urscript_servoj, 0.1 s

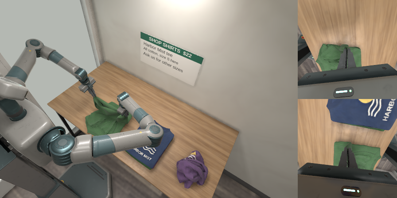R joints 77 42 -91 115 -109 78 -17, 563 -166 181, 13 9 -99, -99 -3 -14, 4. L joints 98 40 -120 118 -105 59 -7, 552 180 181, 14 -8 -99, 99 3 14, 4. Torso joints 887. Base. Camera 20 -705 1319, 53 33 -78, 57 -82 4
servoj([1.3388, 0.7365, -1.5912, 2.0109, -1.9106, 1.3571, -0.3046]) # right
rq_move(246) # right
servoj([1.7055, 0.6907, -2.0926, 2.0546, -1.8298, 1.0336, -0.1213]) # left
rq_move(247) # left
set_torso([0.887])
set_base([0.000, 0.000, 0.0000])

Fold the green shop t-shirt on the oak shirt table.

servoj([1.3398, 0.7385, -1.5909, 2.0184, -1.9126, 1.3591, -0.2998]) # right
rq_move(255) # right
servoj([1.7074, 0.6934, -2.0928, 2.0616, -1.8325, 1.0353, -0.1166]) # left
rq_move(244) # left
set_base([0.042, 0.001, 0.0012])
